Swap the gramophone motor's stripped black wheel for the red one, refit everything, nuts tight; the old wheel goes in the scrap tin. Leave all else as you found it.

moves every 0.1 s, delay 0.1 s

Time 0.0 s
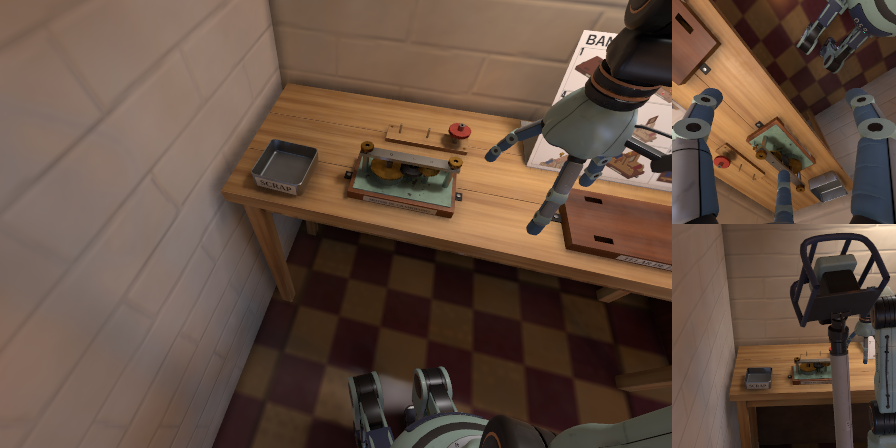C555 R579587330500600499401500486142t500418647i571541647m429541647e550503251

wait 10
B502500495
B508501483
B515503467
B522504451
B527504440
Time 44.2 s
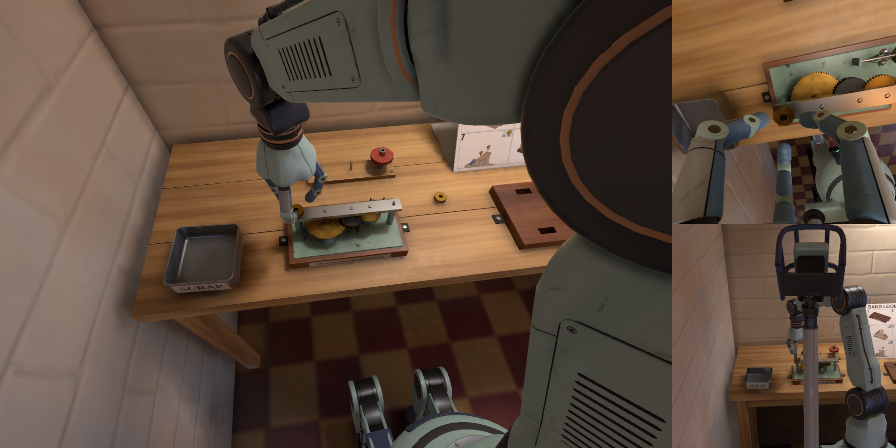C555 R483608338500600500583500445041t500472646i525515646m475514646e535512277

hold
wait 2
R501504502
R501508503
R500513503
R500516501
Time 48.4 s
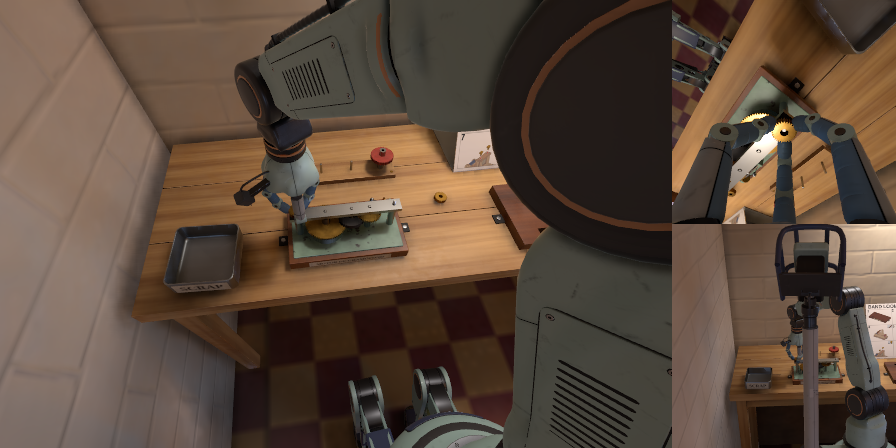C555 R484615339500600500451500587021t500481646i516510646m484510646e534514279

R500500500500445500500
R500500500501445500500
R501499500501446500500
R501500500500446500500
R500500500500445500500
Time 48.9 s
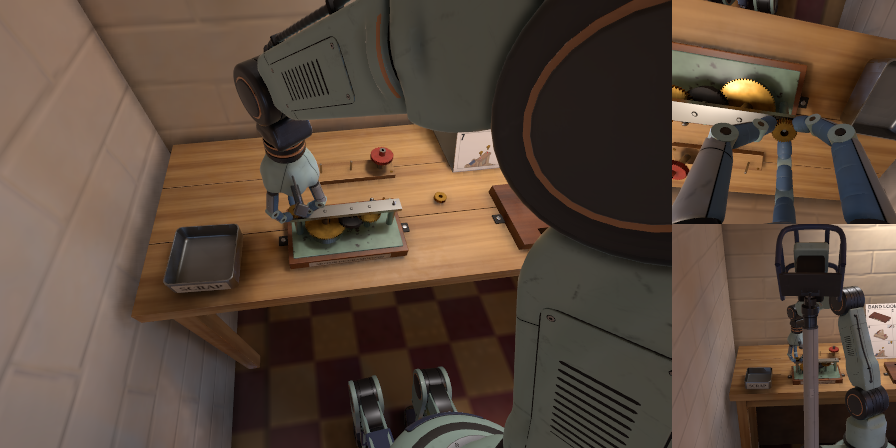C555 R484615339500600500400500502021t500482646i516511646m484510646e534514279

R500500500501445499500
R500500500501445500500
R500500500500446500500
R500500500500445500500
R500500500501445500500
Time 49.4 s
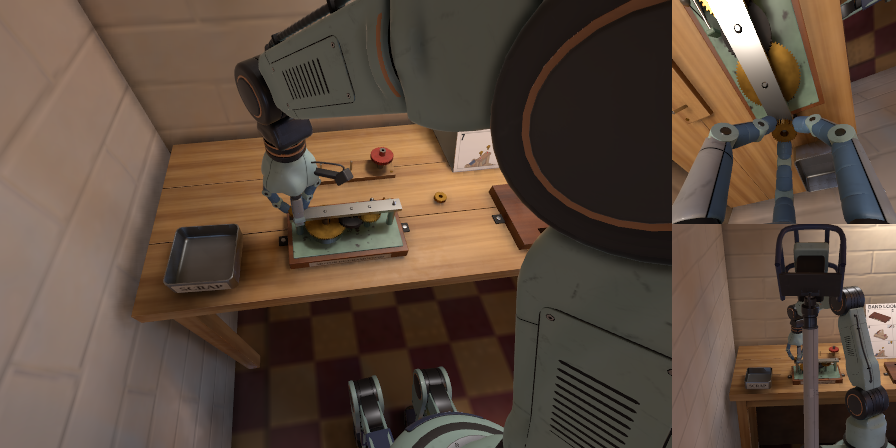C555 R484615339500600500438500421021t500482646i516511646m484510646e534514279

R501500500501445500500t500513494i484489491m518491491
R501500499501445500500t500504498i494496497m506497497
R500500499500449500500t500499500i501501500m499500500
R500500500500468500500t500497500i503502500m498502500
R500500500t500497500i504503500m497503500
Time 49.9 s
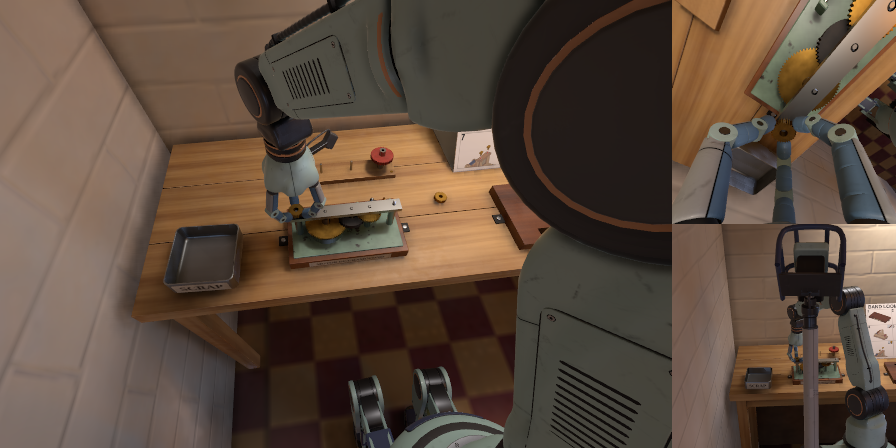C555 R483615339500600500539500408025t500480646i517511646m482510647e533514279

R500500500500498500500
Ri502501500
R500500500t500499500i501500500
R500500500500504500500t500498500i501500500m499500500
R500500500500523500500
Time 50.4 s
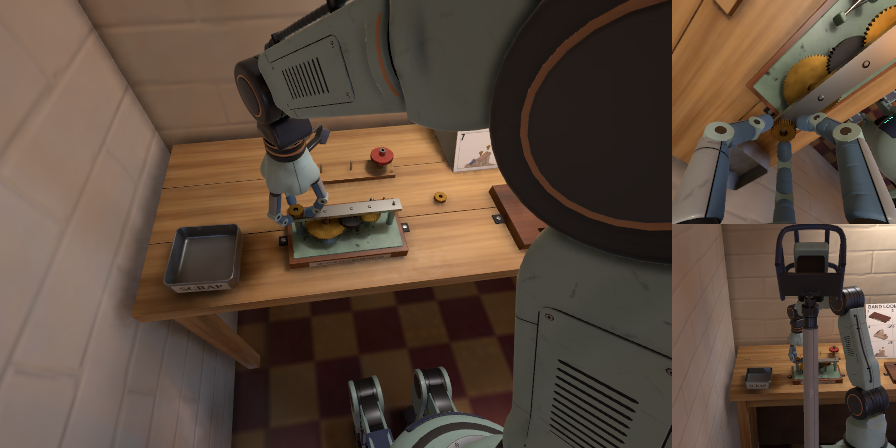C555 R484615339500600499544500410031t500477646i520513646m479513647e534514279

R500500500500543500500i501500500
R500500500500553500500
R500500500500554500500i501499500
R500500500499555500500
R500500500499554500500
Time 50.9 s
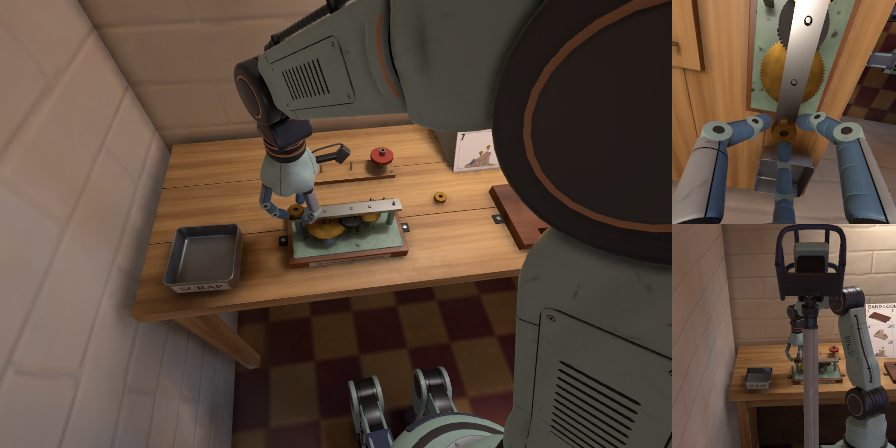C555 R484615339500600500461500408033t500475646i521513646m479512647e534514279

R500500500500554500500
R500500500500554500500
R500500500499555500500
R500500500499554500500
R500500500500553500500
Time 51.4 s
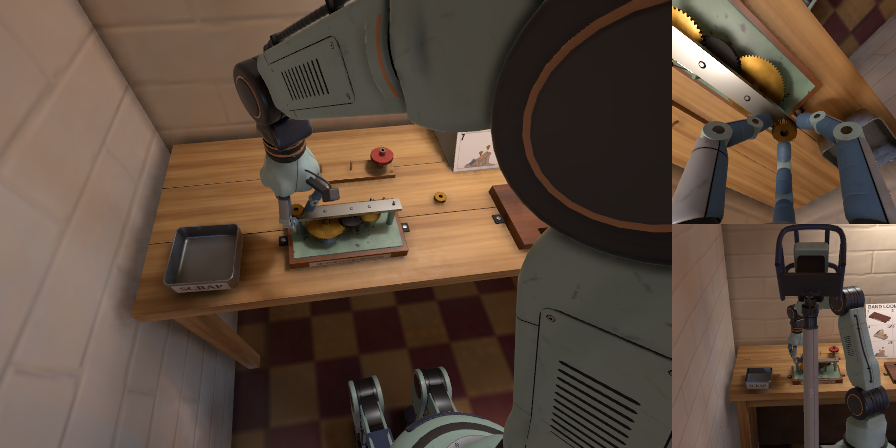C555 R484615339500600500401500486033t500475646i521512646m479512647e533514279

R500500500500554500500
R500500500500554501500
R500500500500554501500
R500500500499555500500
R500500500499554500500
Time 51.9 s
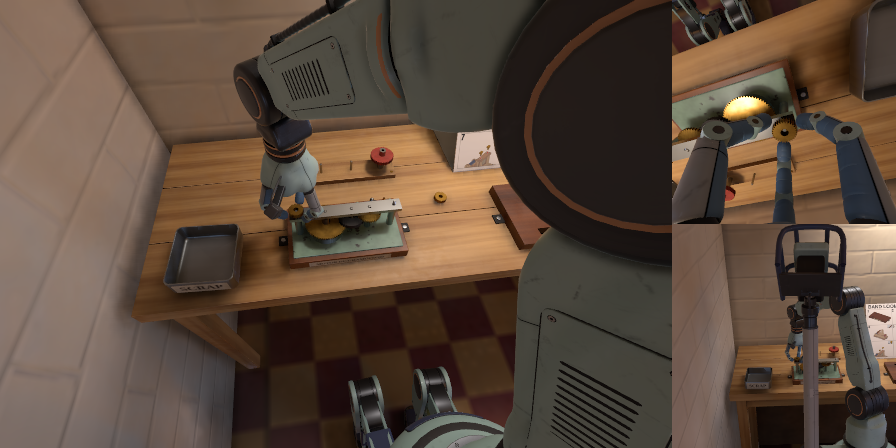C555 R484615339500600500437500577033t500475646i521512646m479512647e533514279

R500500500500555500500
R500500500500554500500
R500500500500554501500
R500500500500554501500
R500500500499554500500
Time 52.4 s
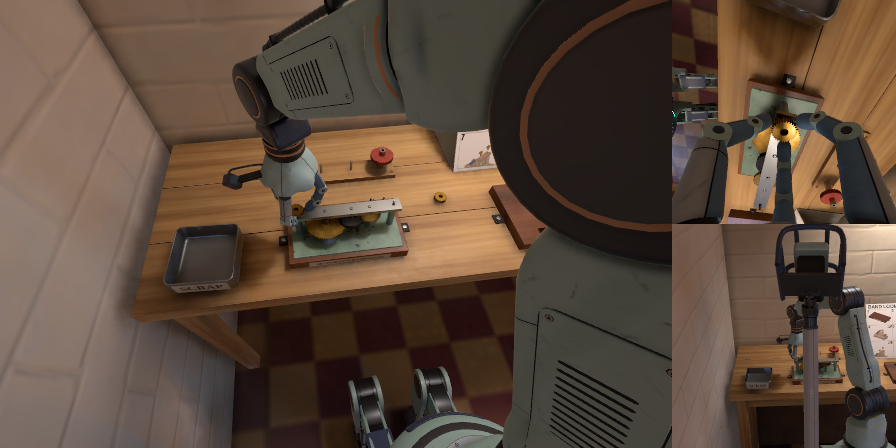C555 R484615339500600500524500597033t500475646i521512646m479512647e534514279

R500500500499554500500
R500500500500555500500
R500500500500555500500
R500500500500554500500
R500500500500553500500t500505500i496498500m504497500
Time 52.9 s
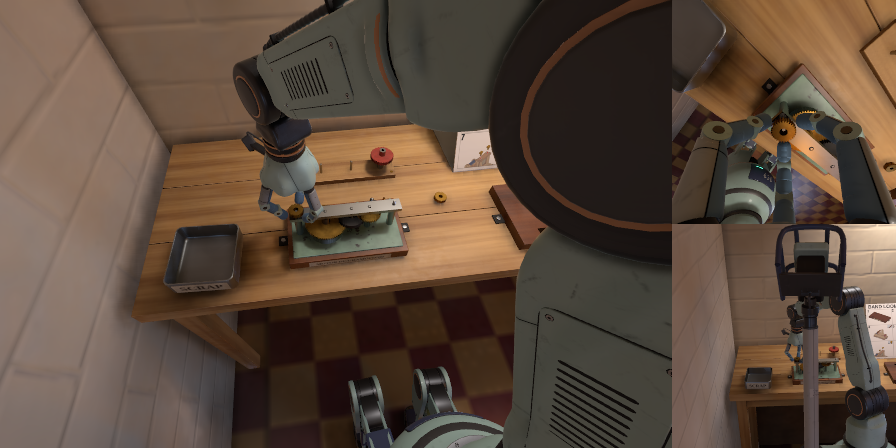C555 R484615339500600500596500529033t500475646i521512646m479512647e533514279

R500500500500554501500
R500500500500551501500t500505500m504497500
R501500500499532500500t500500501i496498500m505498500
Rt500500499i496498500m501500500
R500500500t500500499i496498500
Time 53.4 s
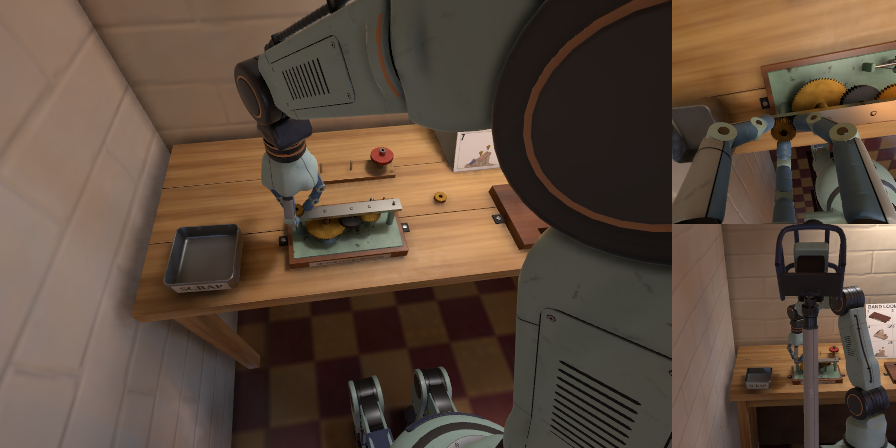C555 R484615339500600500583500444026t500478647i517510647m482510647e534514279

Rt500506498i497498498m505497497
R500500500501496500500t500510497i492495496m511493495
R500500500501477500500t500512496i489494494m514492493
R500500500500457500500t500510496
R500500500500448500500
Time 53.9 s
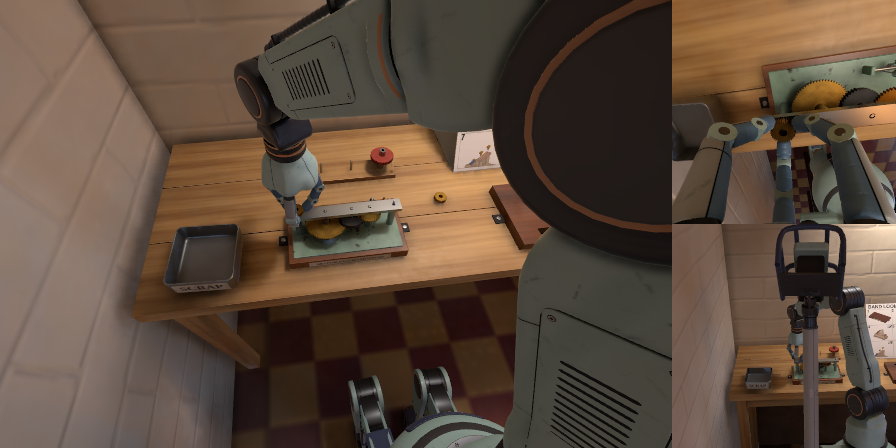C555 R484615339500600500594500465023t500480647i516510646m483510647e534514279

R500500500500446500500t500511495i488492493m514491493
R500499500501446500500t500512495i486492492m516491492
R500499500501447500500t500514494i484491491m517490491
R500500499501446500500
R500500500500445499500
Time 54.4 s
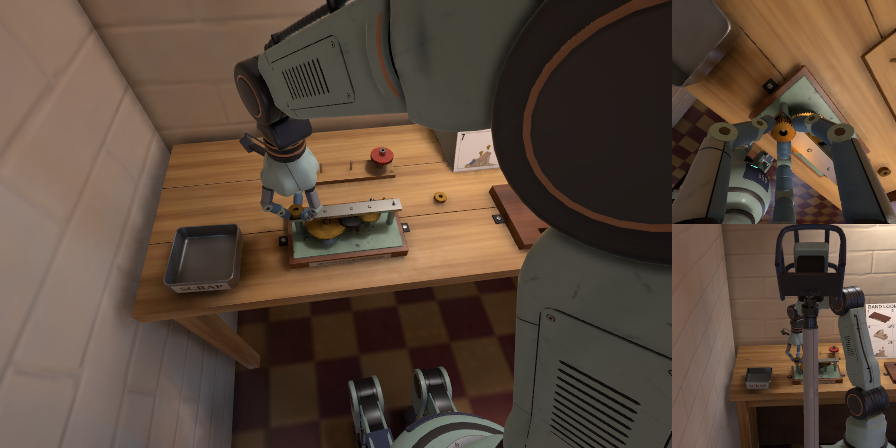C555 R484615339500600500585500553022t500480647i516509646m484510646e534514279

R501499500500445499500t500513494
R501499500500446500500
R501500499501446500500
R501500500501446500500
R501499500500445500500
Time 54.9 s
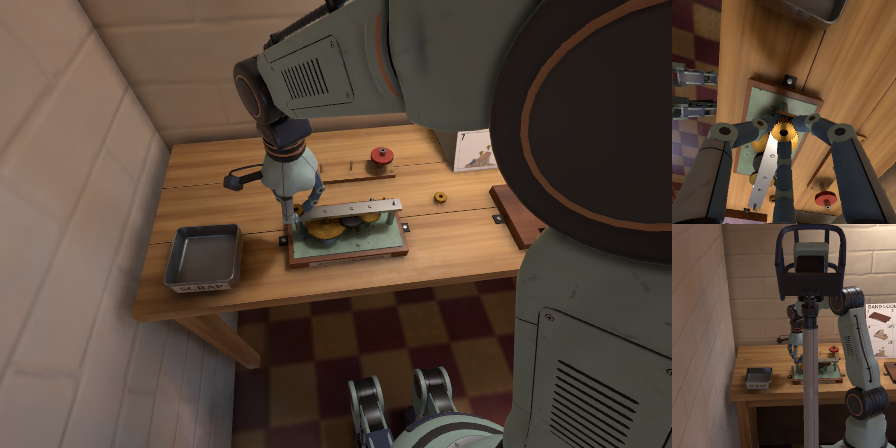C555 R484615339500600500488500599022t500481646i516510646m484510646e534514279

R501499500500446500500
R501500500500446500500
R501500500501446499500
R501499500501446499500
R501499500500446500500
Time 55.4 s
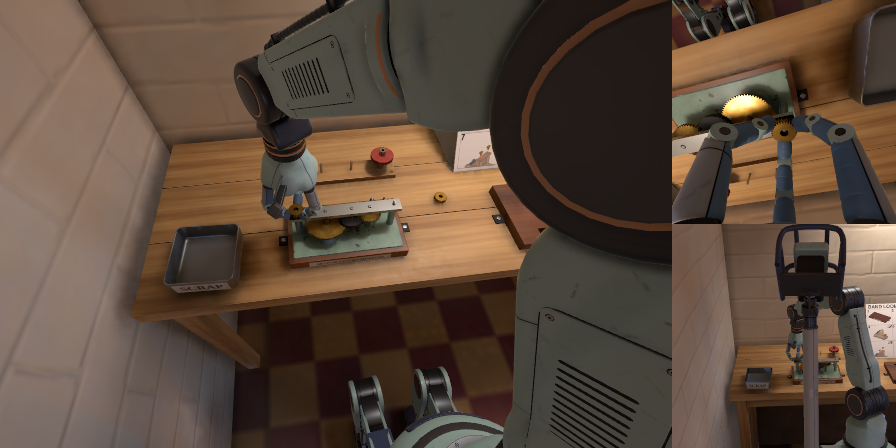C555 R484615339500600500409500541022t500481646i516510646m484510647e534514279

R501500500500445500500
R501500500501445500500
R501499500501445500500
R501499500500445500500
R501500500500446499500
